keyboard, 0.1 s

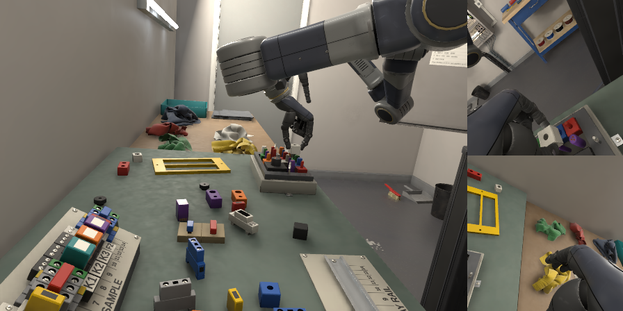R 205 105 1132, 0 100 0, -94 0 35, 96, tips 15 -12 123, 21 106 124, 4 106 125, -13 107 122, -28 104 102. L 190 210 888, 0 100 -1, -99 0 -11, 12, tips 15 -28 124, 16 -64 125, 7 -45 62, -10 -43 56, -22 -42 51. Base. Camera 1179, 2 28 96, 100 -8 0

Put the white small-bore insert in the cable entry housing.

L> d5 w22 x12
